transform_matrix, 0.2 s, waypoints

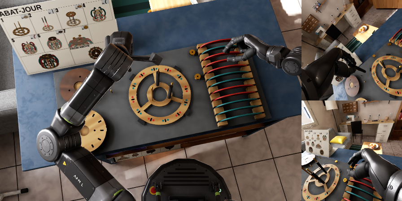R 563 -78 236, -10 69 -71, 97 24 10, 14, tips 15 32 124, 24 61 126, 6 61 125, -10 40 66, -21 39 60. L 512 270 343, 1 0 -100, -100 -1 -1, 4, tips 15 -38 124, 24 -56 126, 6 -58 125, -10 -42 56, -22 -42 51. Base. Camera 138 190 1165, 27 1 -96, 0 -100 -1
right matrix: -0.242 0.965 -0.101 0.563 0.679 0.243 0.693 -0.078 0.693 0.099 -0.714 0.236; gripper: 0.014; thumb: 0.015 0.032 0.124; index: 0.024 0.061 0.126; middle: 0.006 0.061 0.125; ring: -0.010 0.040 0.066; little: -0.021 0.039 0.060
left matrix: 0.013 -1.000 0.012 0.512 -1.000 -0.013 0.002 0.270 -0.002 -0.012 -1.000 0.343; gripper: 0.004; thumb: 0.015 -0.038 0.124; index: 0.024 -0.056 0.126; middle: 0.006 -0.058 0.125; ring: -0.010 -0.042 0.056; little: -0.022 -0.042 0.051
base: 0.000 0.000 0.000

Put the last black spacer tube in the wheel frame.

right matrix: -0.242 0.965 -0.101 0.563 0.678 0.243 0.694 -0.078 0.694 0.099 -0.713 0.236; thumb: 0.015 0.032 0.125; middle: 0.006 0.061 0.126
left matrix: 0.070 -0.998 0.001 0.479 -0.998 -0.070 0.002 0.225 -0.002 -0.001 -1.000 0.352; gripper: 0.000; thumb: 0.017 -0.049 0.121; index: 0.023 -0.050 0.123; middle: 0.006 -0.054 0.123; ring: -0.011 -0.042 0.057; little: -0.021 -0.041 0.051
